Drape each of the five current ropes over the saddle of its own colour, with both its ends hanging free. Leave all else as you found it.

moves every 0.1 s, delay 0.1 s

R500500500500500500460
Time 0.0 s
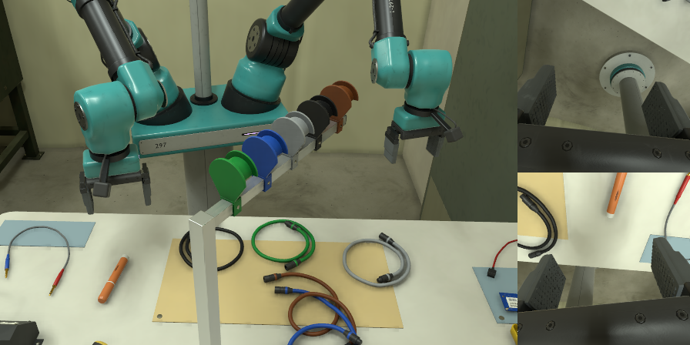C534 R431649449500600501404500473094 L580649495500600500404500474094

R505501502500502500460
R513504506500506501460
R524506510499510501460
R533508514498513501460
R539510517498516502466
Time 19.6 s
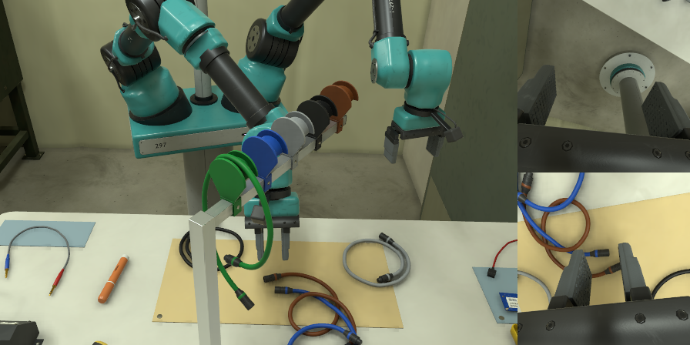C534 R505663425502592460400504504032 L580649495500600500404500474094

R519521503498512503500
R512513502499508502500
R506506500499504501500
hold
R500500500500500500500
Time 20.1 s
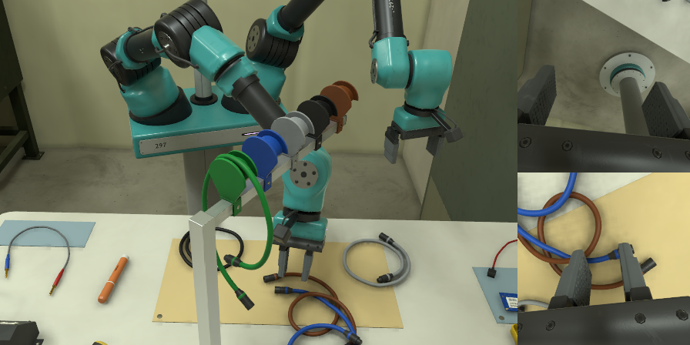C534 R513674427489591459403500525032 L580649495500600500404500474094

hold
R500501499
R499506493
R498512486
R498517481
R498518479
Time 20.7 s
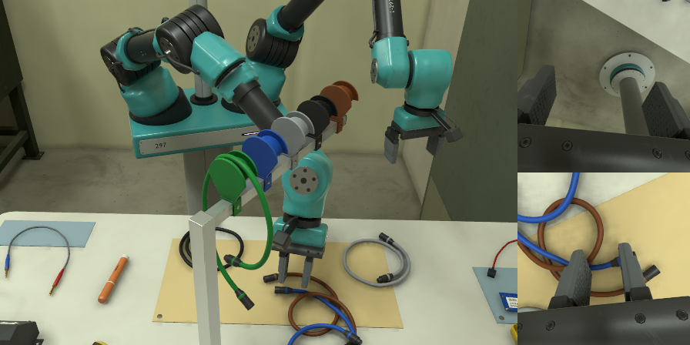C534 R513676424489591460403500525032 L580649495500600500404500474094

R498519481
R498516486
R499513492
R500508497
R501504500
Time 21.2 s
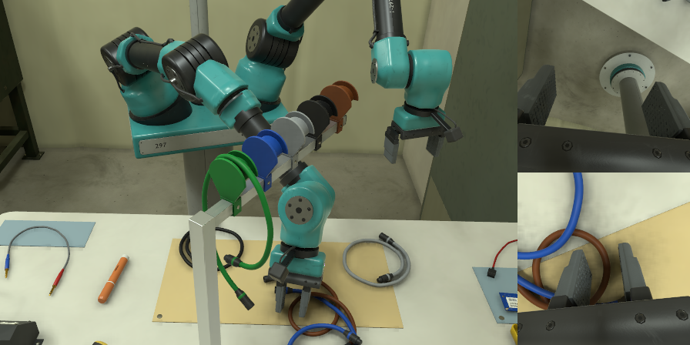C534 R512685415489591460403500525032 L580649495500600500404500474094

hold
hold
R500502500500500500468
hold
hold
hold
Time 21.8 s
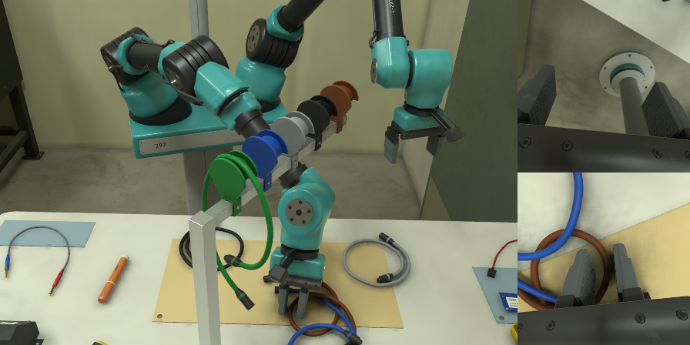C534 R512686415490591460403500525019 L580649495500600500404500474094

hold
hold
hold
hold
R499498500500501500500
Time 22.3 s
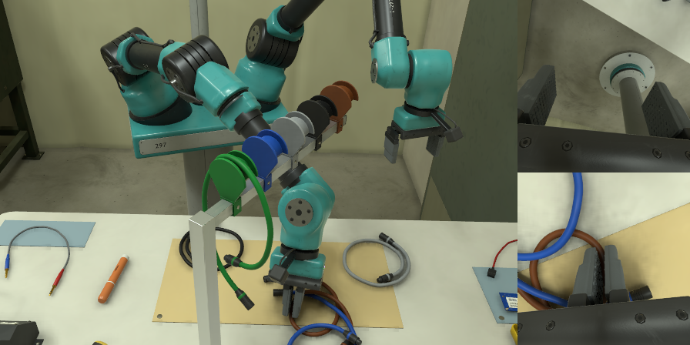C534 R512686415490591460403500525007 L580649495500600500404500474094

R496493500500503500500
R488488502499506500500
R480488507500509500500
R474492513500511500500
R471497521500513500500
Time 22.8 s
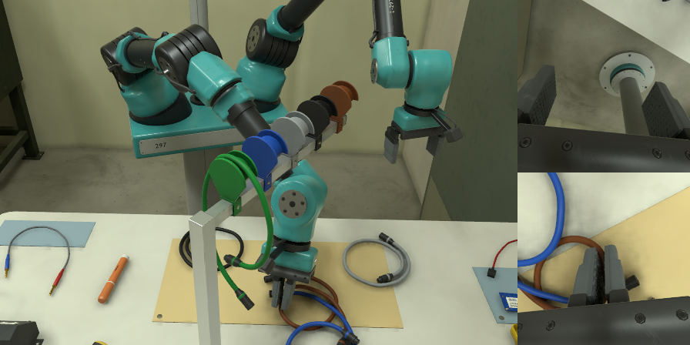C534 R506682417485591461406500535007 L580649495500600500404500474094

R474499528501513500500
R480500534501513500500
R489500537500510500500
R498500539500507501500
R505500540501505500500
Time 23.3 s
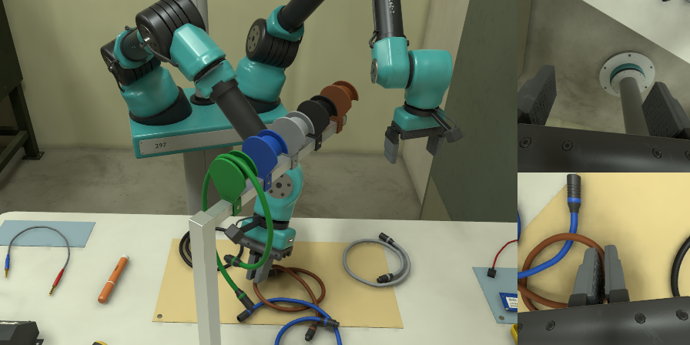C534 R496681434477591464416500554007 L580649495500600500404500474094

R509500540
R508502535
R506507527
R503511517
R503512510
